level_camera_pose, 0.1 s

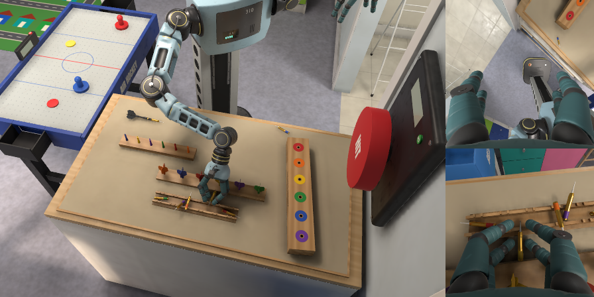R -40 1103 584, -22 77 -60, -94 0 34, 17, tips 19 -17 131, 19 17 131, -19 16 131, -19 -16 131. L 438 703 1073, 0 100 0, -90 0 -43, 112, tips 19 66 131, 19 -66 131, -19 -66 131, -19 66 131. Base. Camera 1142, 0 81 58, 100 0 0
R490776396478577440406500534017t500500500i500500500m500500500r500500500 L610676518500600500410500457112t500500500i500500500m500500500r500500500 B500500500

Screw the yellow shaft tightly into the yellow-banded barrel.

R490776396478577439406500534007t500505500i500495500m500496500r500504500 L609676518
